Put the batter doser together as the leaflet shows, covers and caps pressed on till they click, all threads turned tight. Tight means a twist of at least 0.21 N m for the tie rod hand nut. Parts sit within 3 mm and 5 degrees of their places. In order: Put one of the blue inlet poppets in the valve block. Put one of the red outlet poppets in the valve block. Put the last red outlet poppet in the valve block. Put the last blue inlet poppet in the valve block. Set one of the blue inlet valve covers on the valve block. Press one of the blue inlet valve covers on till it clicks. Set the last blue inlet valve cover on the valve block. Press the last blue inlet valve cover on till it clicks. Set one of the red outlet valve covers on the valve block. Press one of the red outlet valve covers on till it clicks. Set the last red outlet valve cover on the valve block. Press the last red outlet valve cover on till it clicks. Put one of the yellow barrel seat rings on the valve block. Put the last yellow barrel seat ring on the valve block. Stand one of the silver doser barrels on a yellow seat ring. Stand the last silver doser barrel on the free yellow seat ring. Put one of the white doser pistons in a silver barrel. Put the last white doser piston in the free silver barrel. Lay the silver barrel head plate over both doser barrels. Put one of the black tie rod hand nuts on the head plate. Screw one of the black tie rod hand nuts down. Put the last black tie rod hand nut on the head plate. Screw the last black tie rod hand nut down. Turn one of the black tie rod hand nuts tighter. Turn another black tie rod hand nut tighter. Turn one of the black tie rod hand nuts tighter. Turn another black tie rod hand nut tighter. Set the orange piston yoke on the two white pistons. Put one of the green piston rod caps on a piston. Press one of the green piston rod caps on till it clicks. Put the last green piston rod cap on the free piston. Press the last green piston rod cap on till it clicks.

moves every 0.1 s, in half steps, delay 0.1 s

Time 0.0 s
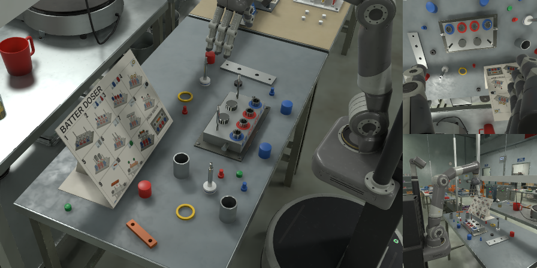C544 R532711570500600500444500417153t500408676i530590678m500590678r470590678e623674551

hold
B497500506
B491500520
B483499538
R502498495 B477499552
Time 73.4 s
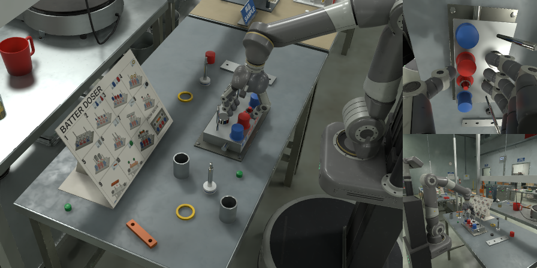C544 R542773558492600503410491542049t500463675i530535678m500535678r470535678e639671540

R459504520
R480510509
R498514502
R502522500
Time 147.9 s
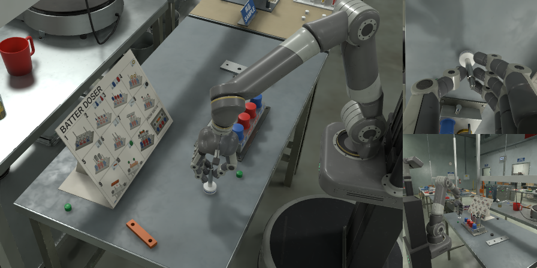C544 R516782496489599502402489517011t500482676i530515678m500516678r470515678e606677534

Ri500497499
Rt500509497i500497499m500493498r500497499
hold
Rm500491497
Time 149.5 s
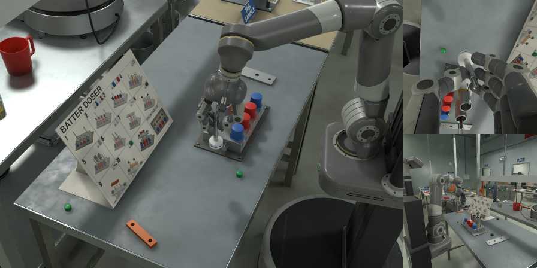C544 R520744515487599502403487521009t500485675i530511676m500517679r470511676e624672537

R518462597502504502500
R519474601502504500500i500499500m500489496
R519482605502504500500
R521490605502504500500
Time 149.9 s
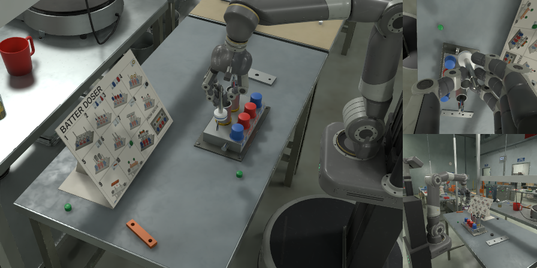C544 R524737537486599503404486524009t500485675i530510676m500517679r470511676e632672538

R521500603502504500500
R516516593500504502500
R513536577
R512546554502502500500
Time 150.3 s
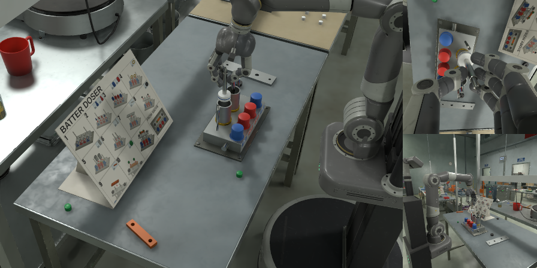C544 R528741558485599503405485526009t500485675i530510676m500517679r470511676e635672539

R505542528
R502528508
R500512500
hold
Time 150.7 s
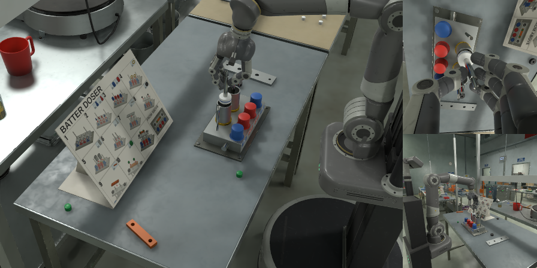C544 R528748562485599504405485527009t500485675i530510676m500517679r470511676e635672539

hold
R502502500502500504500
R502504500502500506500
R502504500
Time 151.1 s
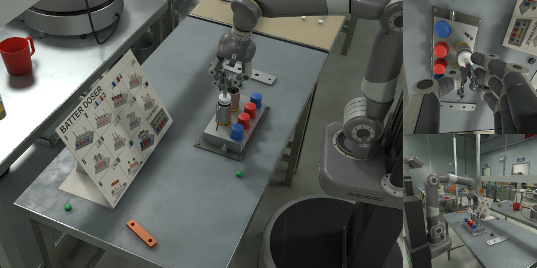C544 R529749562483598505405482526009t500485675i530510676m500517679r470511676e637672539

R500508500
R500508500
R502508500m500488495r500499500
R500510500
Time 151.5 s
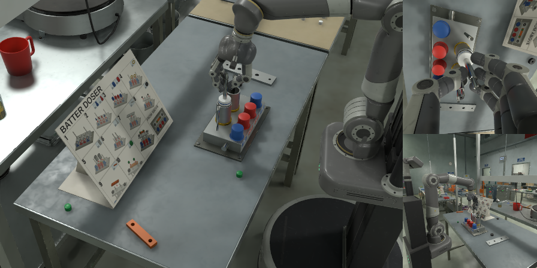C544 R529750562483598505405482526009t500485675i530510676m500517679r470510676e637672539

R500512500
R500518500
R502524500
R500528500
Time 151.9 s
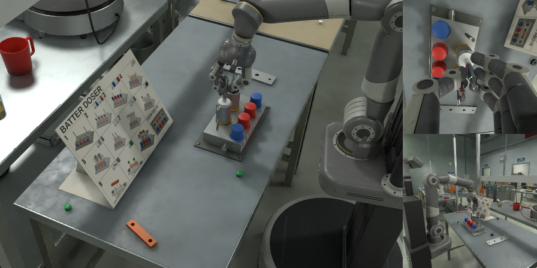C544 R529755562483598505405482526009t500485675i530510676m500517678r470510676e636672539

R500532500
R500532500
R500530500
R500524500
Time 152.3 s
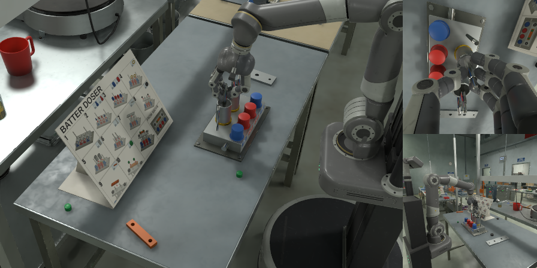C544 R528763562483598505405482526009t500485675i530510676m500517678r470510676e635672539

R500516500
R502510500
R502506500
hold
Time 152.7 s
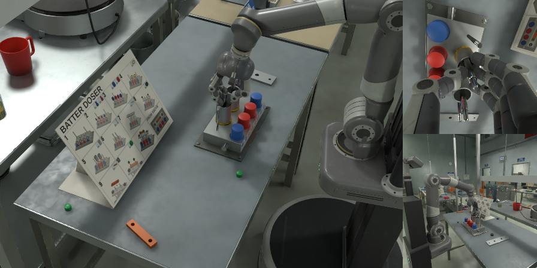C544 R529765562483598505405482526009t500485675i530510676m500517678r470510676e634672540

hold
Rt500503499m500494498
Rt500501500m500499500
Rt500498500i500502500m500501500r500502500
Rt500497500i500503500m500502500r500503500
Rt500496500i500505500m500503499r500505500
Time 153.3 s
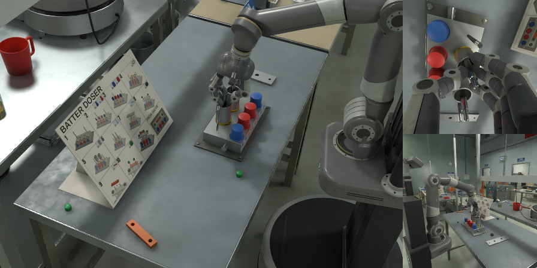C544 R529765562483598505405482526013t500483675i530511676m500519679r470511676e634672540

Rt500492500i500510501m500507499r500509501
Ri500510501m500506499r500510501
Rt500494501m500503500r500508502
Ri500505501r500505501
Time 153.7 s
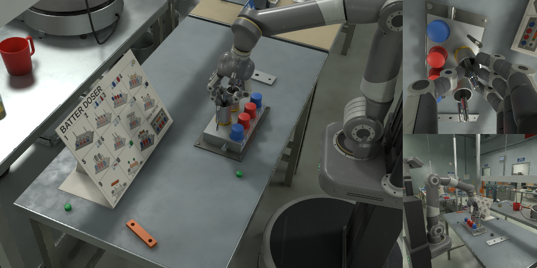C544 R529765562483598505405482526026t500476676i530521677m500525678r470521677e634672540

Rm500499500r500503501
R500494500
R500480500t500499500
R500464500
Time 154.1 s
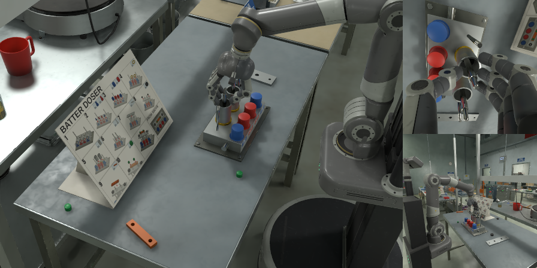C544 R529763562483598505405482526026t500475676i530523678m500524678r470523678e635672539

R500448502
R500448502
R500458500
R498474500
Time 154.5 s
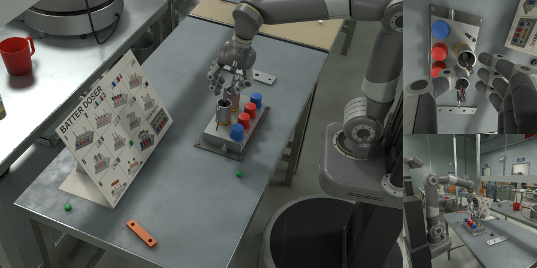C544 R529752562483598505405482527027t500474676i530523678m500524678r470523678e637672539

R498490500
hold
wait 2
Rt500496501i500506502m500503501r500506502
Rt500480506i500526505m500519505r500523504
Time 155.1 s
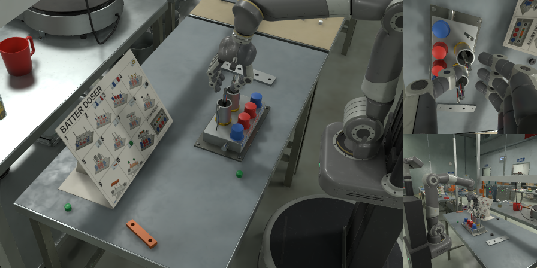C544 R529751562483598505405482526027t500474676i530523678m500524678r470523678e637672539

Rt500456506i500561502m500543505r500558503
Rt500440500i500585485m500557500r500580488
Rt500452496i500568481m500549495r500572480
Rt500470494i500538483m500530494r500543481
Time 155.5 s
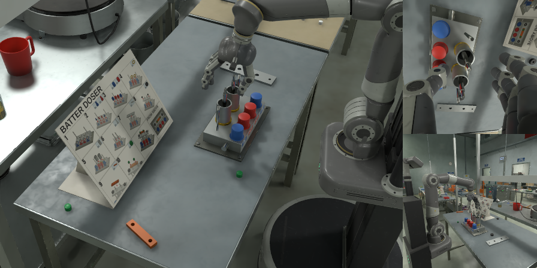C544 R529751562483598505405482526116t500431683i530591678m500570683r470587679e637672539

Rt500482494i500516489r500520488
Rt500490496i500513490r500512491
Rt500495498i500511491r500510492
R502494504500504500500t500507499m500492500
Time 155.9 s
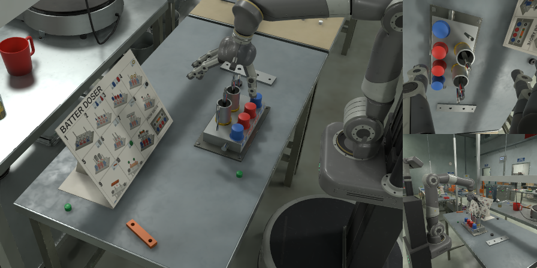C544 R529751562483598505405482526153t500408676i530619661m500590678r470619661e637672539

R505484514500508500500t500511500m500488500
R511482534500514500500t500511500
R521492559500522498500t500509499m500490499
R526504579498532496500t500508499m500489499
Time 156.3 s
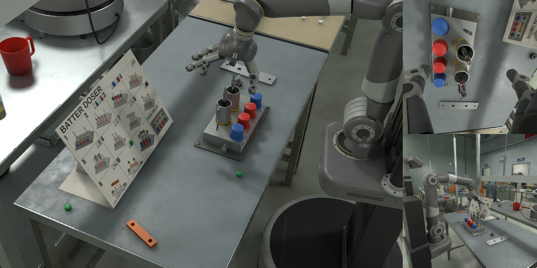C544 R530748567483598506408482534136t500419677i530624657m500578679r470625657e637672539

R528514589498540496500t500507500m500489500
R530522593498548496500t500507500m500488500
R532526593498552496500t500507500m500487500
R530528593496556494500t500507500m500488500
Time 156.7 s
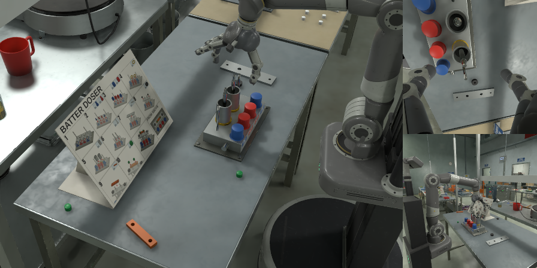C544 R537752587489599509424486563115t500427676i530624657m500565678r470625657e634672541

R530530591496558494500t500508499m500488500
R530532589496558496500t500508500m500488500
R530532587496558498500t500509500m500488496
R530534587496560498500t500509500m500488490
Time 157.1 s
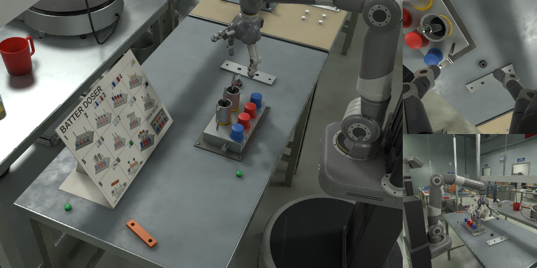C544 R545760610497600507464492593089t500436676i530624657m500548677r470625657e625673547

R528538587496558498500t500510500m500494494
R528542585496556500500t500510499m500496493
R528548585496556500500t500510500
R528554581496554500500t500510495
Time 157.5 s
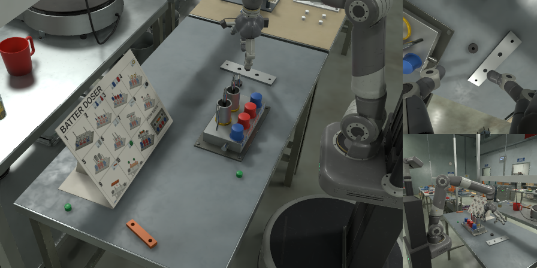C544 R551769629500600504509496600070t500447676i530624657m500540668r470625657e615675556

R525564575496550500500t500512490e466520552
R521568563498542502500t500502500i500499501m500496499r500499501e470520549
R516570547498534502500t500501498i500501500m500501500r500501500
R509562528500524502500t500502497m500499500
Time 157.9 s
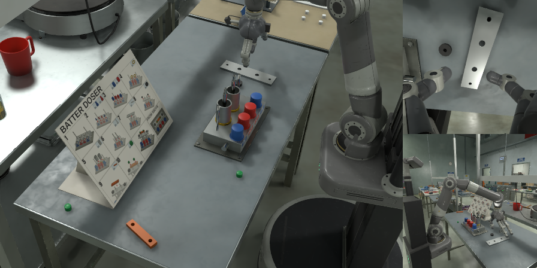C544 R556782642501600500539500592060t500455671i530624657m500538667r470625657e607680567

R505548514500516502500t500506497i500498502m500496499r500498502
R502528504500508502500t500502496i500499500m500501500r500499500
R500512500t500501496
Ri500501499m500503501r500502498
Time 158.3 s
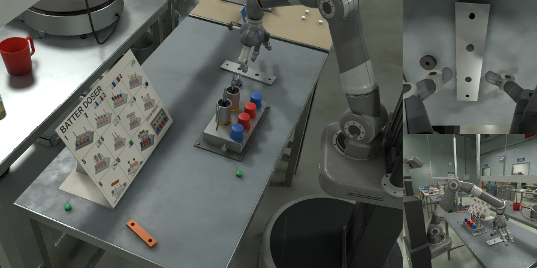C544 R557792645500600499549501587056t500458668i530623658m500537667r470622659e605682570

R500498498502500500500t500500498r500505496
Rr500505496
R500500500
R500508500
